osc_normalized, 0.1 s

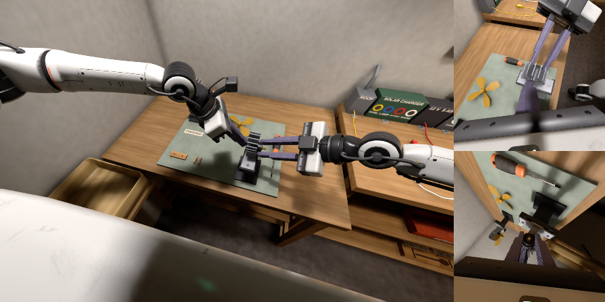R 466 -12 162, 25 79 -56, -93 3 -37, 30. L 472 55 167, 23 -52 -82, -92 -40 0, 0. Base. Head 15 53. Camera 142 19 555, 58 16 -80, 26 -97 0

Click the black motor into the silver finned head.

[0.001, -0.005, 0.000, 0.000, 0.000, 0.000, 0.99, 0.001, 0.006, -0.003, 0.000, 0.000, 0.000, 1.00, 0.000, 0.000, 0.000, 0.000, 0.000]
